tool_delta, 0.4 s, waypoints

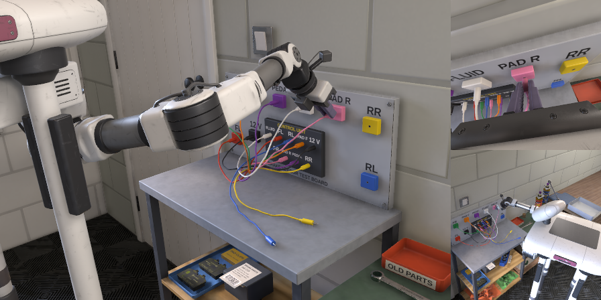R 244 329 1138, 55 71 44, 62 1 -79, 11. Camera 572, -2 34 94, 100 7 0

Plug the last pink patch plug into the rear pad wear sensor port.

R510500510500502500489
